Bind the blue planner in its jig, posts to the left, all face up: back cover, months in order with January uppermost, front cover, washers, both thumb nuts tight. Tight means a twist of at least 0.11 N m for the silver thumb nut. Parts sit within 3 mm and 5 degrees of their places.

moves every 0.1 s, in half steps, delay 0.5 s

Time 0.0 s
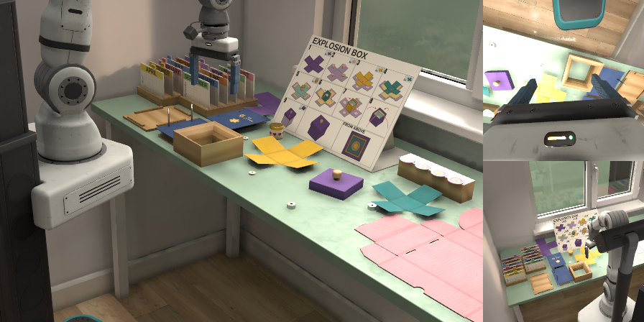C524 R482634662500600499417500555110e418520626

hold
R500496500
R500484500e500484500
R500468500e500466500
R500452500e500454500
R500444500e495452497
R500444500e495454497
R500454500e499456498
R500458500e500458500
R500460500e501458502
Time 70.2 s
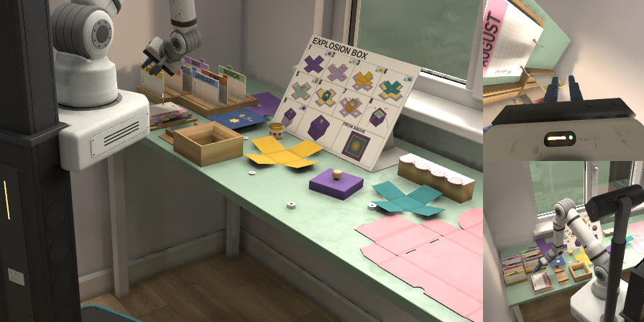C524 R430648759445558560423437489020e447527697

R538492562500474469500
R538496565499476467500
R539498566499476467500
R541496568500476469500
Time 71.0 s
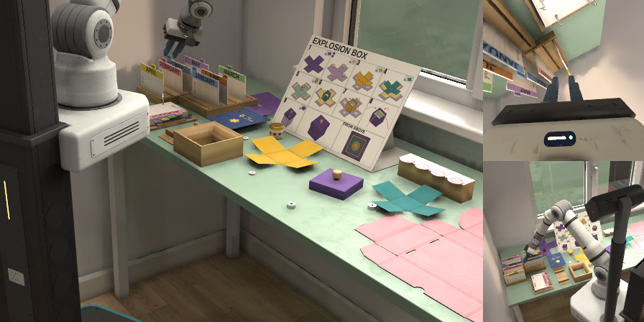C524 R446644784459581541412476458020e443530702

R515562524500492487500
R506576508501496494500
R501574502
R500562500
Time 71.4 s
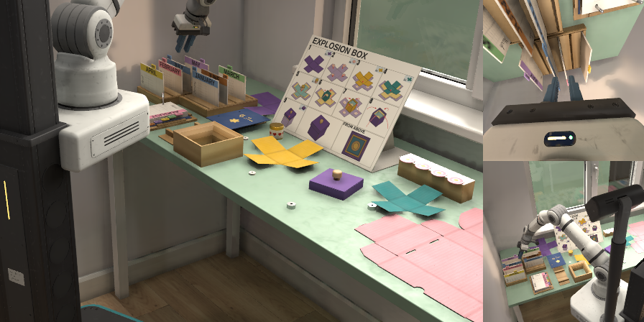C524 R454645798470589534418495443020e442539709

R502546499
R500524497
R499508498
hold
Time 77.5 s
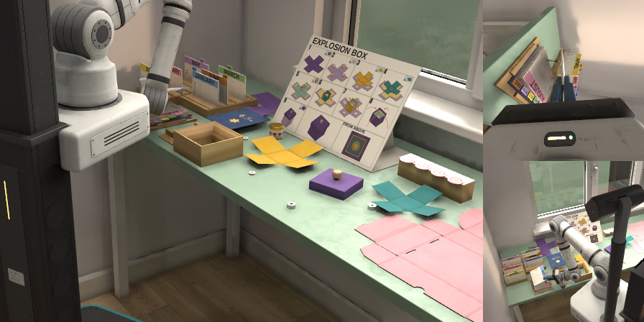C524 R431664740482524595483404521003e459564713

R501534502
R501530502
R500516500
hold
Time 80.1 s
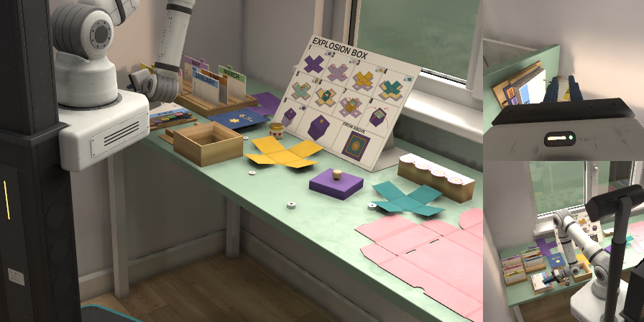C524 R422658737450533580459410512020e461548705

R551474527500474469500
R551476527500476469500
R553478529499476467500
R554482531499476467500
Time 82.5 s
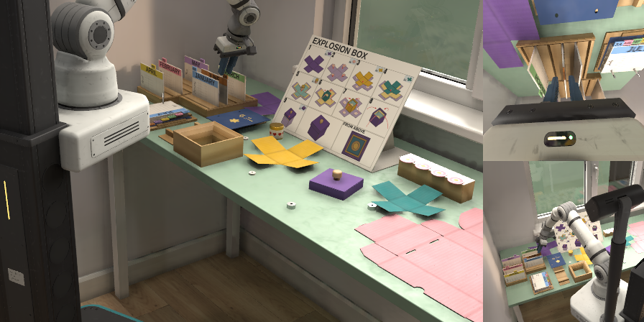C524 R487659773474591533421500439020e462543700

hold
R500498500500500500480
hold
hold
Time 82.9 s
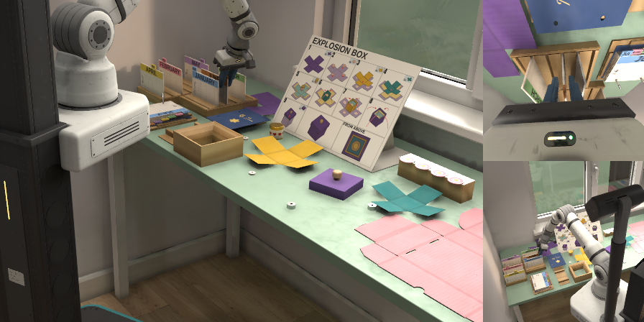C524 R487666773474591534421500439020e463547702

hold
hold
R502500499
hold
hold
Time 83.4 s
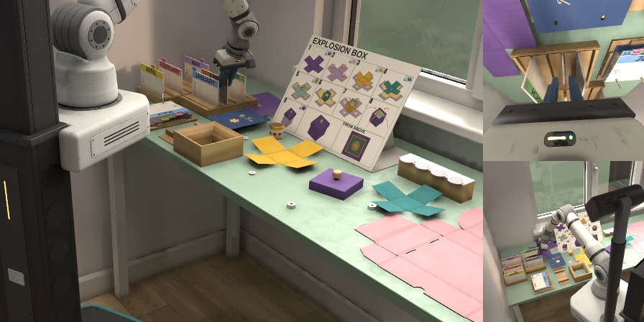C524 R487665773474591534421500439012e463546702

R500484500
R500464500
R500434500
R500412500
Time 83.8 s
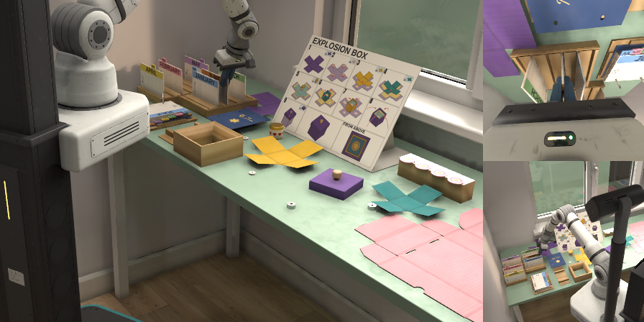C524 R487665773474591534421500439003e463546702

R500394500
R497388500500500503500
R489394496501506507500
R478410489503514516500
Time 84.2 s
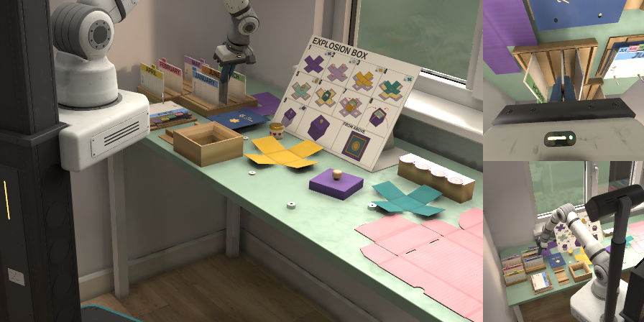C524 R487659773474591534420500439003e462542700

R468442483504522523500
R462472479505526527500
R458492478506526529500
R458496478504526530500
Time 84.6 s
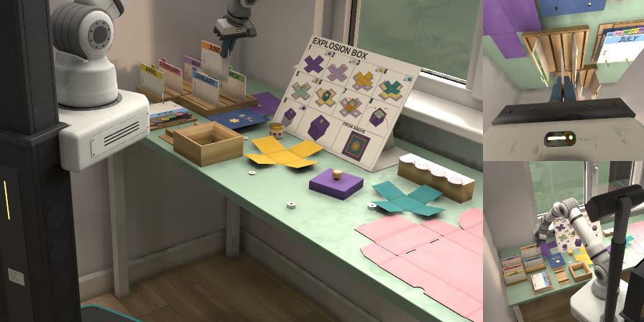C524 R486637773473590534420499441003e457530693

R458496478504528530500
R458498478504528530500
R460498476505526527500
R460498476505526527500
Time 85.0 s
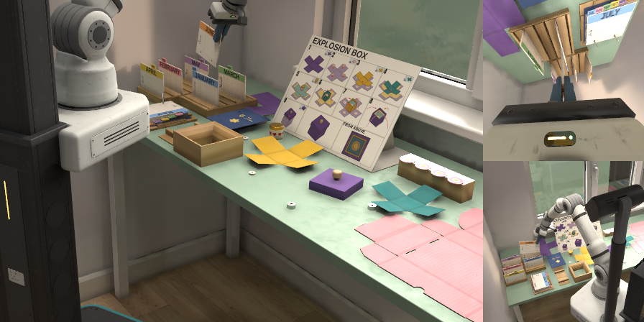C524 R479629769465583542412485455003e455523687

R460500476506528529500
R458502478504528530500
R461504478504526530500
R461508478506526529500
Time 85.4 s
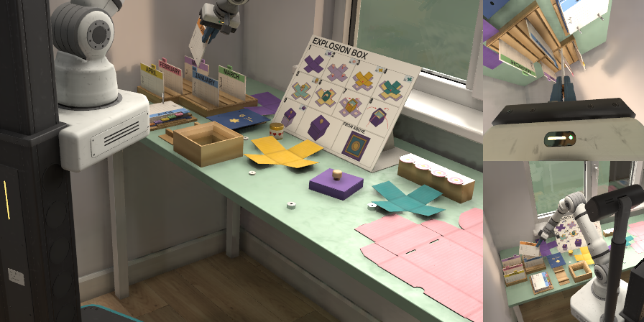C524 R470628764458574553409468472003e454519684

R460510476506528529500
R460514476503528529500
R460516476503526529500
R461522475506526529500
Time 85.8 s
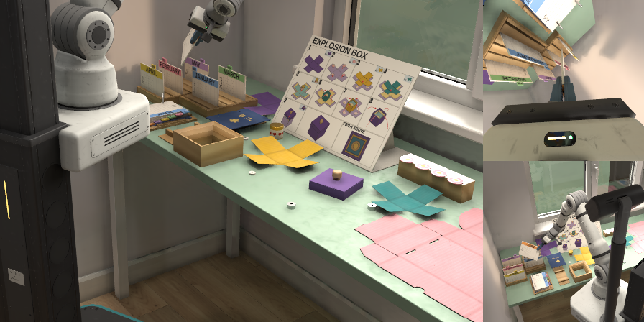C524 R462629760455563564414450489003e453517682

R461528475506526529500
R461532475506526529500
R458538475504526530500
R458542475504528530500
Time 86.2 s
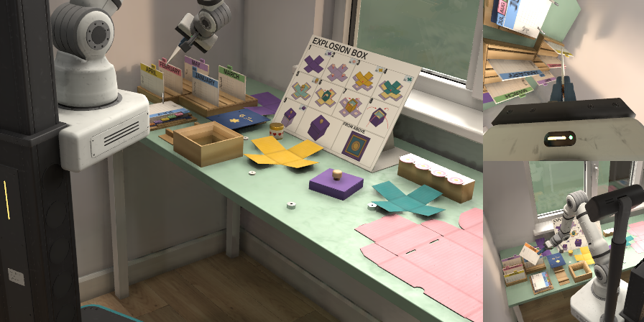C524 R453631755457551574426433503003e453518682

R458548475506528529500
R460552474505526527500
R459554472505526527500
R460554474505526527500
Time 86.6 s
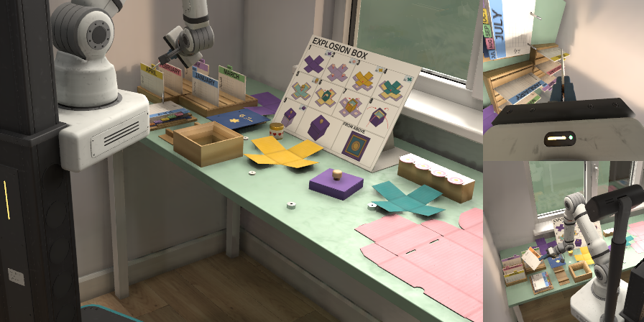C524 R445638750463540584443419513003e456524688

R463558474505524527500
R468562477504522523500
R480556485502514514500
R491542495502506506500
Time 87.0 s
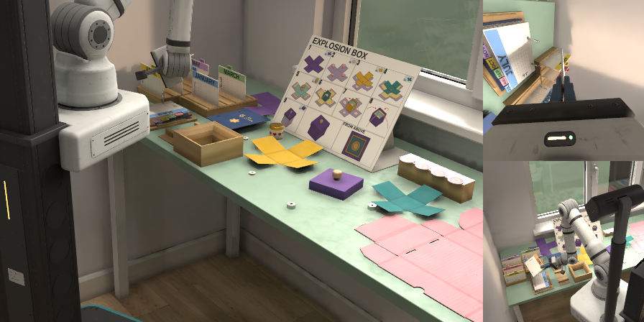C524 R437648745473530591464409519003e459539700

R499522498
R500508497500500500500
hold
R500498500
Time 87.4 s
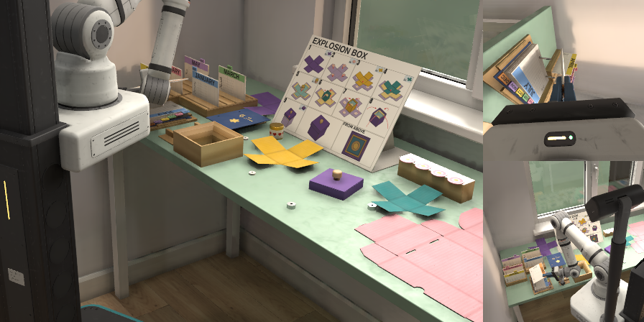C524 R431660741482525595482404522003e457559713

hold
hold
R498506501
R498512501
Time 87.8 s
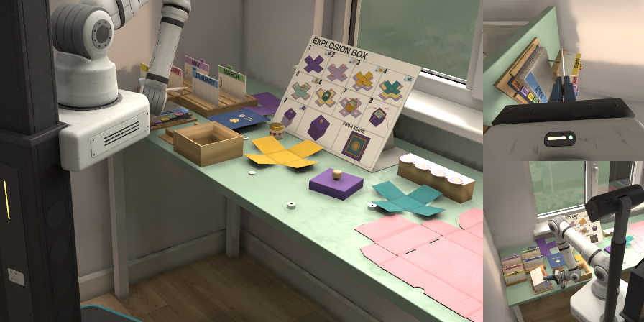C524 R431663740483524595483404521003e458563714

R500516500499500498500
R500516500
R500522500
R501528502
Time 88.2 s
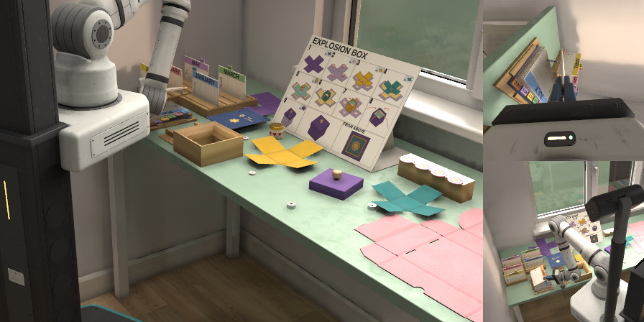C524 R431664740483524595483404521003e458564714

R501530502
R500528500
R500518500
hold
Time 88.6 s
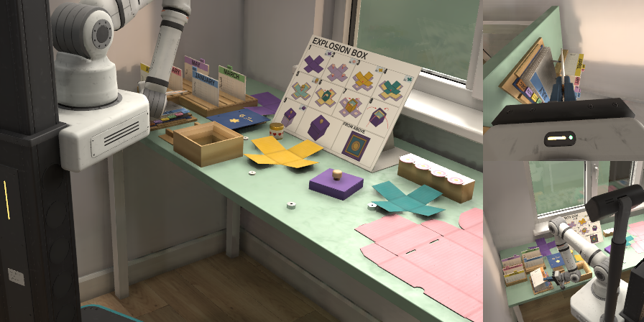C524 R431667740483525595482404522003e458568715

hold
R500498500
hold
hold
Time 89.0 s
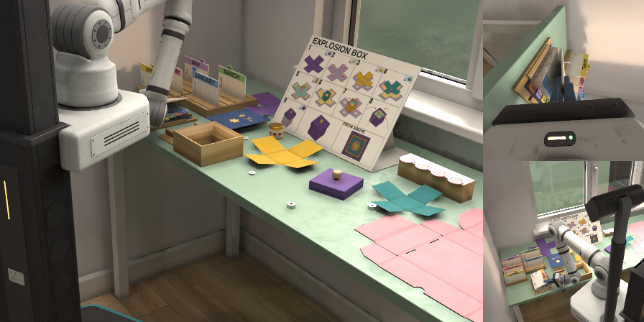C524 R431673741483525595482404522003e459574716

R500498500500500500517
hold
hold
R500500500
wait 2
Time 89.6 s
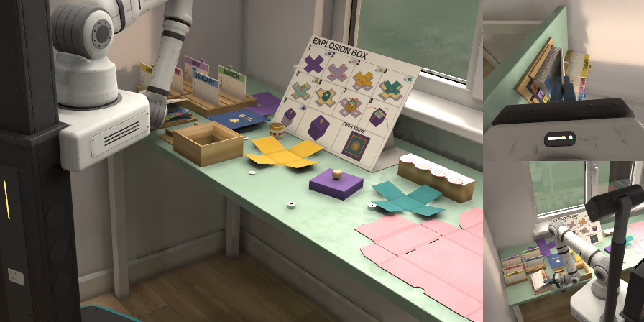C524 R431673741483525595482404522003e459573716

hold
hold
R491500495500494500500
R477500491501488502500
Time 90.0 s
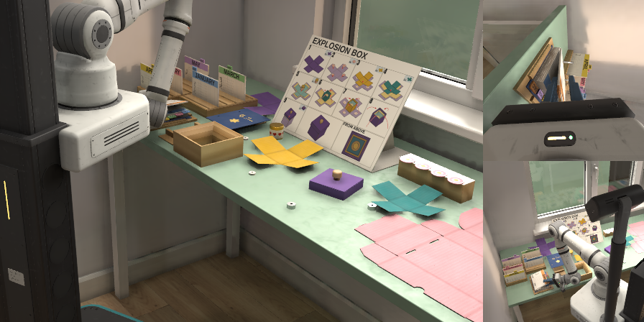C524 R431673741483525595482404522020e459573716

R456500482501478502500
R441496476500470500500
R437478471500468500500
R447458477499470498500
R476438499500472490500
R504430523499476480500
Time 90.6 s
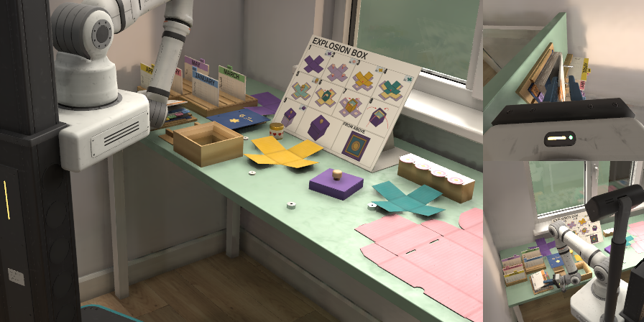C524 R426673739475524594481404520020e460574716

R526442541500476474500
R532460548499476470500
R536470553500474469500
R535472552500474469500
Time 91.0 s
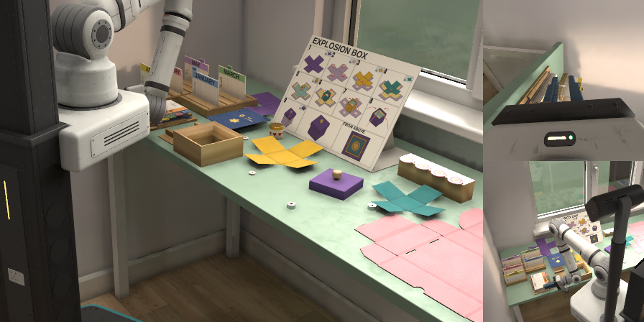C524 R416665735456526586475405516020e459564713

R535472552499474467500
R538474552499474467500
R536474553500474469500
R539476553500476469500
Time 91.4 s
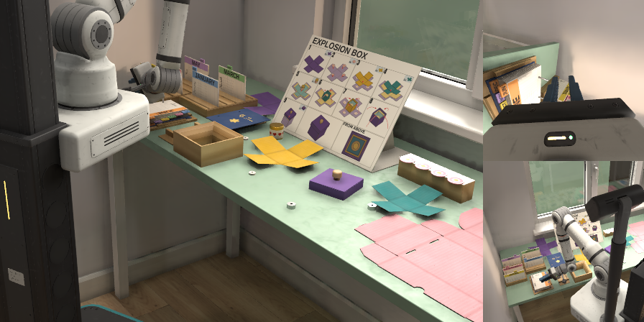C524 R422656744448536578453412510020e456543705

R539478556499476467500
R541480559499474467500
R543482561500474469500
R544484562500474469500
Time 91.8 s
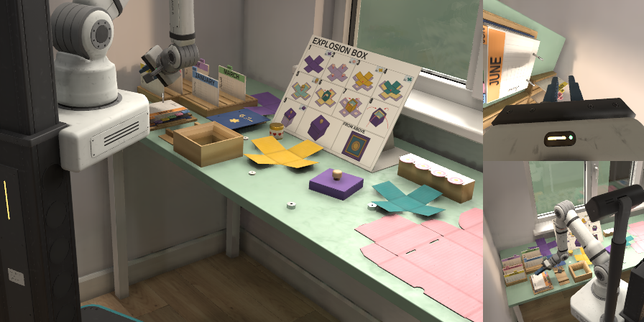C524 R429651755444548567434425499020e452532699

R545486564500476469500
R548488567499476467500
R549490568500474469500
R550492573500474469500
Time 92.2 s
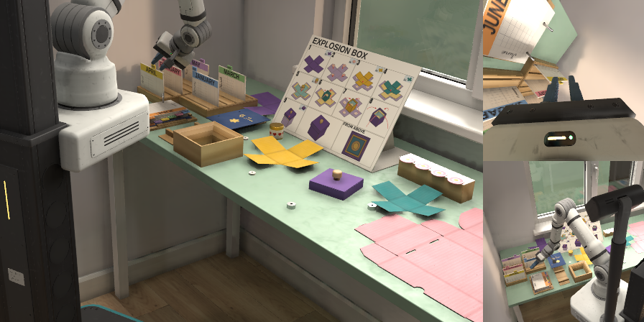C524 R438647767445561557420442485020e449528698

R550496576502474467500
R554498577500476466500
R555498579500476469500
R555498579500476469500
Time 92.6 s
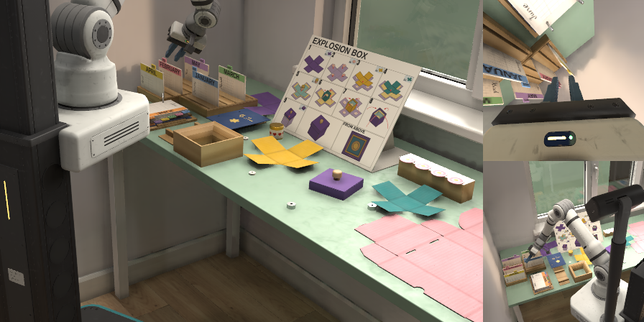C524 R448644780451573547413461470020e448531700

R554506577500474469500
R550516573500476469500
R537542550501484479500
R520564527501492489500
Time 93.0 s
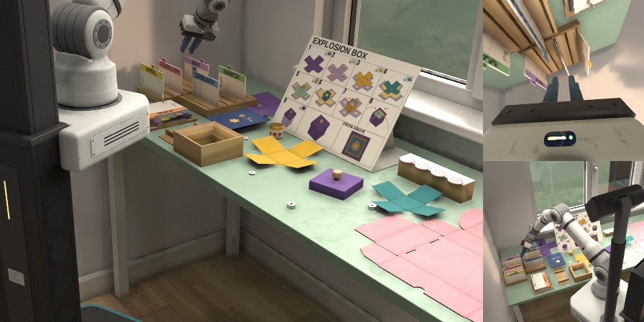C524 R459644796461583539413481454020e448540707

R508576509
R500574503
R499562498502500499500
R499546498
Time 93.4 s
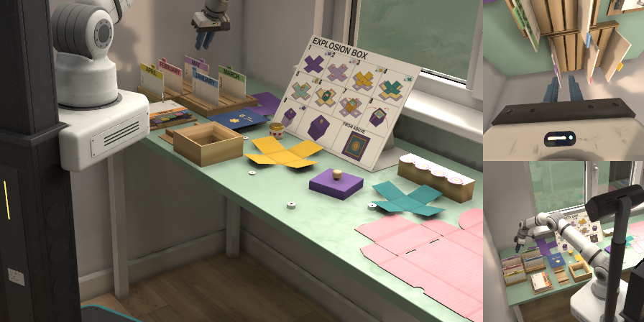C524 R469647811473590533420498440020e449556715

R499524498
R500508500
hold
hold
